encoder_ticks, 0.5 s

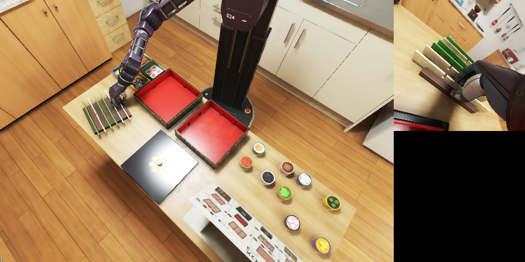R joints 40 48 -50 73 24 -54 61, 584 -375 31, 8 -5 -100, 87 -49 9, 17, tips 13 25 104, 20 54 106, 5 54 105, -8 34 56, -18 33 50. Torso joints 705. Base. Camera 953 211 879, -42 -19 -89, -45 89 2
2508,2596,1474,2884,2322,1429,2743,17,13,25,104,20,54,106,5,54,105,-8,34,56,-18,33,50,705,0,0,2048

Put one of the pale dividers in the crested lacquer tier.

2508,2596,1474,2884,2322,1429,2743,0,13,33,105,20,43,106,5,45,105,-8,34,56,-18,33,50,705,0,0,2048
